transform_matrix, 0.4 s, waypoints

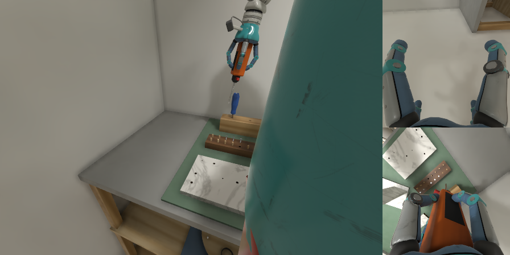R 266 -658 329, 10 13 -99, 27 -96 -10, 36, tips 0 -25 122, 24 0 122, 0 25 122, -26 0 122. L 462 173 182, 64 -77 -1, -53 -43 -74, 126, tips 0 86 115, 86 0 115, 0 -86 115, -86 0 115. Base. Head -59 30. Camera 122 -78 398, 45 -74 -50, -86 -51 0
right matrix: 0.957 0.271 0.102 0.266 0.257 -0.958 0.130 -0.658 0.133 -0.098 -0.986 0.329; gripper: 0.036; thumb: 0.000 -0.025 0.122; index: 0.024 0.000 0.122; middle: 0.000 0.025 0.122; ring: -0.026 0.000 0.122
left matrix: -0.564 -0.526 0.637 0.462 -0.472 -0.427 -0.771 0.173 0.677 -0.736 -0.007 0.182; gripper: 0.126; thumb: 0.000 0.086 0.115; index: 0.086 0.000 0.115; middle: 0.000 -0.086 0.115; ring: -0.086 0.000 0.115
base: 0.000 0.000 0.000
head: -1.031 0.522

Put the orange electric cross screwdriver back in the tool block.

right matrix: 0.995 -0.098 -0.004 0.197 -0.098 -0.995 -0.003 -0.754 -0.004 0.003 -1.000 0.267; gripper: 0.022; thumb: 0.000 0.012 0.094; index: -0.022 0.000 0.078; middle: 0.000 -0.021 0.079; ring: 0.021 0.000 0.080
left matrix: -0.564 -0.526 0.637 0.462 -0.472 -0.427 -0.771 0.173 0.678 -0.735 -0.007 0.182; ring: -0.085 0.000 0.115
head: -1.029 0.523
